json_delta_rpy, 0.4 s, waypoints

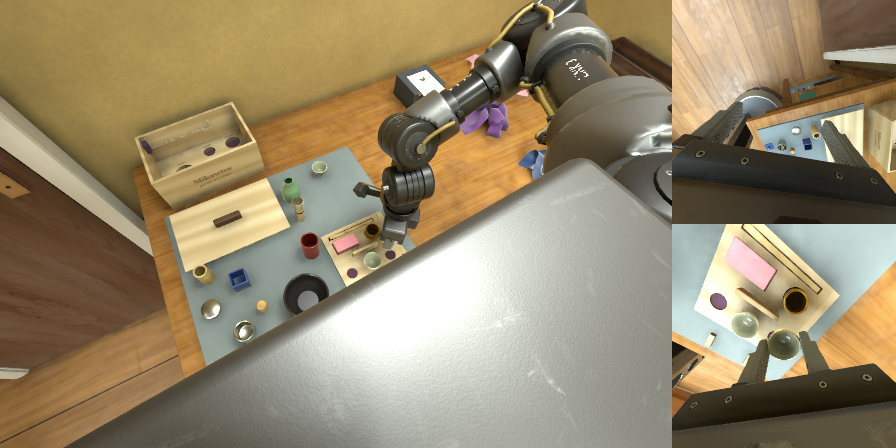R 320 -301 82, 0 0 -100, 72 -69 0, 42. L 411 371 318, 0 0 -100, 84 -54 0, 110. Base. Head -30 62. Camera 106 -32 739, 41 -23 -88, -50 -87 0

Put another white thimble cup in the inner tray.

{"right": {"position": {"x": -26.0, "y": 4.4, "z": -18.6}, "rotation": {"roll": 0.0, "pitch": 0.2, "yaw": 0.0}, "grip": 0.30}, "left": {"position": {"x": 0.2, "y": 0.0, "z": 0.0}}}
